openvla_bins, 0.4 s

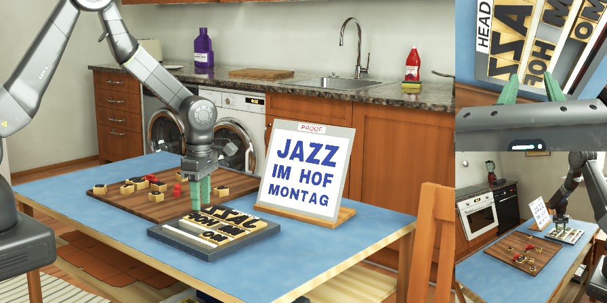R -66 125 1382, 1 97 24, -41 23 -88, 42. Base. Camera 530, -1 -97 -25

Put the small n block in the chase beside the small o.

113 106 200 127 79 116 98 128 128 128
